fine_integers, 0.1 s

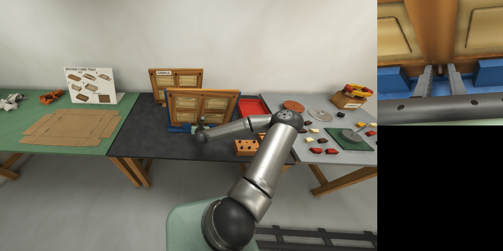R 590 -33 63, 85 -18 -50, -21 -98 0, 24. Base. Head -9 47. Camera 11 137 705, 67 -11 -73, -16 -99 0
58996,-3273,6345,26197,-2707,15084,2355,0,0,0,-1587,8190

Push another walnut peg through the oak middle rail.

58746,-3279,6344,26185,-2696,15111,2355,4,-5,-3,-1589,8190
